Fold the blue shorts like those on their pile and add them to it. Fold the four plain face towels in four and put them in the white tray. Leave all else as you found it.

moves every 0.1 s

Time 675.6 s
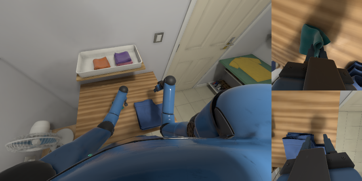C557 R546674369485594531590500543045e548651278 L456707348473596491590529532019e453641277

L494476498503501496507
L492476497505502495500
L490476497506502495507
L489476496506502496500
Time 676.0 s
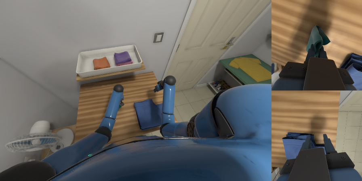C557 R546674369485594531590500543045e548651278 L452696346480598499593519531018e450645270

L490477495506503496500
L492476496506503496500
L495475497507502495500
L497475498508502495500
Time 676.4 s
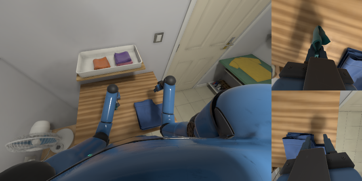C557 R546674369485594531590500543045e548651278 L449685345487599510595510529018e447648263

L498475499508502496507
L499476499507502496500
L499478499506502496500
L500483499505501497500
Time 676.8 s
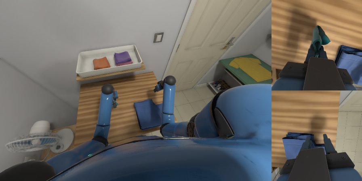C557 R546674369485594531590500543045e548651278 L448675344493598521596501527018e445649259

L500489499503501498500
L500494500
L500498500501500500500
hold
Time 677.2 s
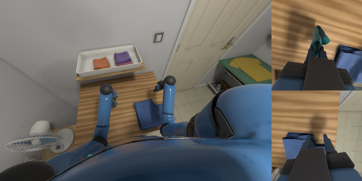C557 R546674369485594531590500543045e548651278 L448673344494597523596500526018e445649258

hold
hold
hold
R500499500 L501499500
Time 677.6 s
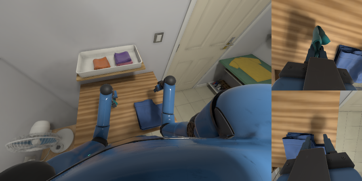C557 R546674369485594531590500543045e548651278 L448673344494597523596500526018e445649258

R500495500e500495500 L501494500e500495501
R500488500e500488500 L500487500e500488501
R500481500e500482500 L500481500e500482501
R500476499e500480501 L500476499e500479502
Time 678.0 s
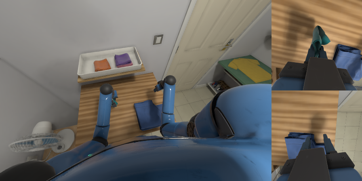C557 R546673369485594531590500543045e548652278 L448672344494597523596500526018e445650258

R500474499e500479502 L500474499e500479502
R500477500e500480501 L500478500e500479501
R500480500e500480500 L500481500e500480500
R500481500e500480499 L500481500e500480500
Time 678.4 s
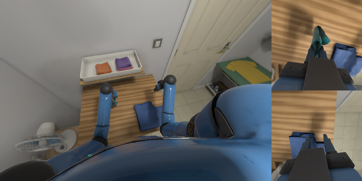C557 R546672369485594531590500543045e548652279 L448672344494597523596500526018e445650259

R500480500e500480499 L500479500e500480500
R500480500e500480500 L500479499e500480500
R500480499e500480500 L500480499e500480500
R500480499e500480499 L500480500e500480500
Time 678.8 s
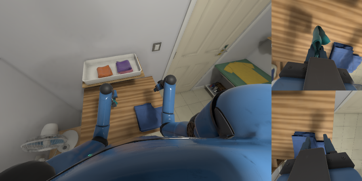C557 R546672369485594531590500543045e548652279 L448671344494597523596500526018e445650259

R500482500e500480499 L500482500e500480500
R500486500e500480497 L500486500e500481498
Re500488497 Le500488498
hold
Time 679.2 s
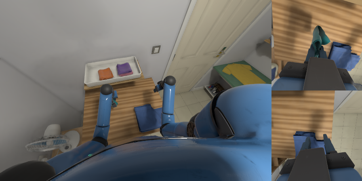C557 R546674369485594531590500543045e548651278 L448674344494597523596500526018e445649258

hold
R500498501
hold
hold
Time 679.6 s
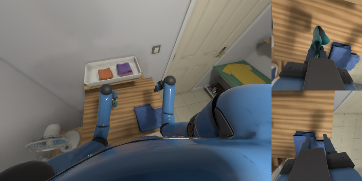C557 R546674369485594531590500543045e548651278 L448673344494597523596500526018e445649258

L500496500501500500500
L500492500502500500500
L501489500504500500500
L501487501505500501500
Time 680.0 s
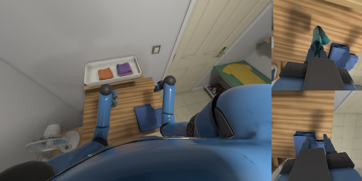C557 R546674369485594531590500543045e548651278 L449670344494596528596499526018e445649257

L501484502506500501500
L501481502507500501500
L500478502508501501500
L500476502509501501500
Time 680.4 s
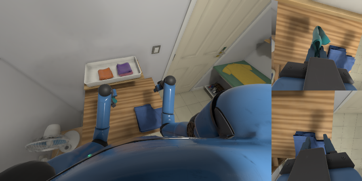C557 R546674369485594531590500543045e548651278 L449661345492592538597497526018e445650256

L501473502510500501500
L501470503511500501500
L501468503510501500500
L501467504509501500500
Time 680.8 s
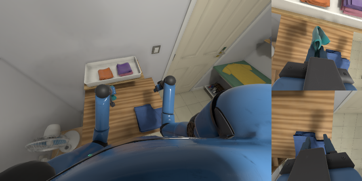C557 R546674369485594531590500543045e548651278 L449648347492585552597494524018e446650256

L500466506509501499500
L500466507508501498500
L499465509507501498500
L498465512507502499500
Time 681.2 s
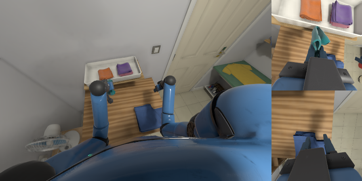C557 R546674369485594531590500543045e548651278 L449633350495578562597490522018e446648262

L498467514507502499500
L498470515507502498500
L498476515506502497500
L497481516504501497500
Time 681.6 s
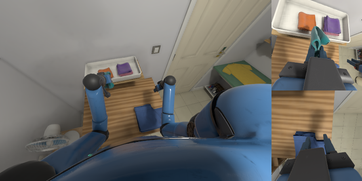C557 R546674369485594531590500543045e548651278 L448621357499573569597485518018e446644271

L496485520501502496500
L496487524498503494500
L495489528496502494500
L494490531496502494500
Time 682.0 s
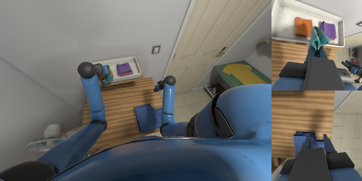C557 R546674369485594531590500543045e548651278 L446615368507575566596477516018e443638282

L494492532496503494500
L494493532497503494500
L494495529497502494500
L494497526496502494500
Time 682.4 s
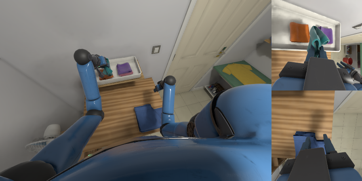C557 R546674369485594531590500543045e548651278 L443613382516578561594470513018e438630294

L495499523494502493500
L496501521492501493500
L496504520491501493500
L496505520491502493500
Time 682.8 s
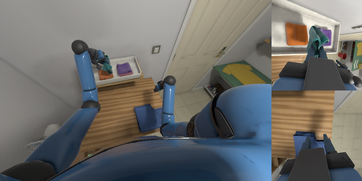C557 R546674369485594531590500543045e548651278 L441615391527582550591461515018e434620302

L496507518491501494500
L496508517491501494500
L498509515492501494500
L498508512493501494500
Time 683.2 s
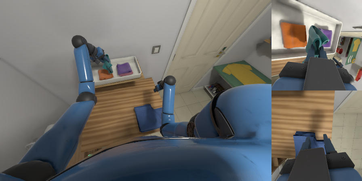C557 R546674369485594531590500543045e548651278 L440619399535585538587455519018e430611309

L498509510494501495500
L498508509495501496500
L498507507495501496500
L499506506496501497500
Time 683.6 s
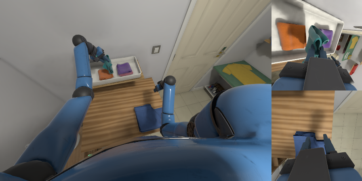C557 R546674369485594531590500543045e548651278 L439622403542586530584451522018e428604312

L499506504497500498500
L500504503498500498500
L500502501
hold
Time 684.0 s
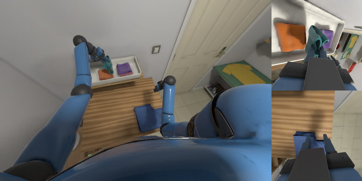C557 R546674369485594531590500543045e548651278 L439624404544585528583450523018e427601314

hold
hold
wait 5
L500501500
L500503500499500499500
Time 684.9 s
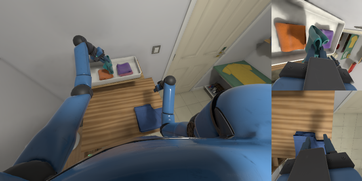C557 R546674369485594531590500543045e548651278 L439624404544585528583450523018e427601314

L500506499
L500508499499501498500
L501510499499501497500
L500510499499501497500
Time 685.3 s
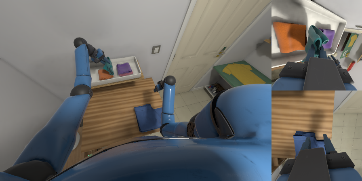C557 R546674369485594531590500543045e548651278 L439628404547585526582448523018e427601314

L498511499499501496500
L496510499499501495500
L494509498500501495500
L492508498500501496500
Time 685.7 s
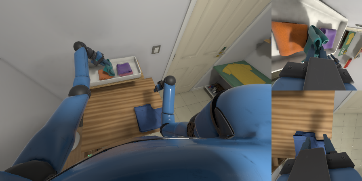C557 R546674369485594531590500543045e548651278 L437632403552582525579443522018e424601313

L492509497500501496500
L492508497500501497500
L491508497500501497500
L490507497500500497500
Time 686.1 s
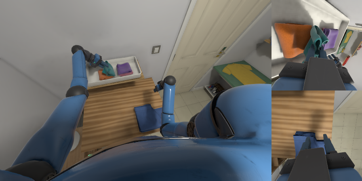C557 R546674369485594531590500543045e548651278 L433636402557579524576439521018e421601312

L491507497500500497500
L491508497500501497500
L490507497500501497500
L490507497500500498500
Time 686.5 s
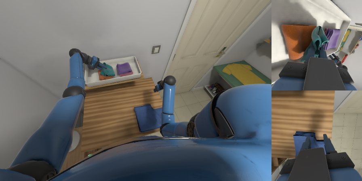C557 R546674369485594531590500543045e548651278 L429640401561576523573435520018e418601312

L491507498500500498500
L492507497500500498500
L492506498501501498500
L494506498500501498500
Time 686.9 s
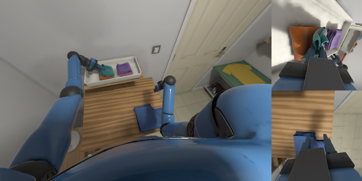C557 R546674369485594531590500543045e548651278 L425643400563574523571433520018e415599311

L495503498
L497502499
L498501499
hold
